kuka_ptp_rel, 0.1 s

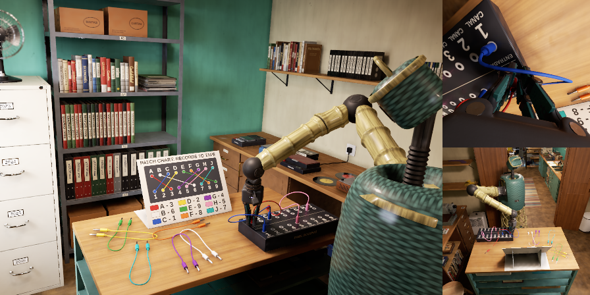R joints 127 40 43 119 -82 -66 128, 656 -218 909, 6 -15 -99, 88 47 -2, 12. Torso joints 598. Camera -149 907 1575, 64 -72 -26, -74 -67 5

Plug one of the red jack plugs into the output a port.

PTP_REL {A1 -0.01, A2 -0.01, A3 -0.01, A4 -0.05, A5 -0.07, A6 0.06, A7 0.03}
GRIP(23.7)
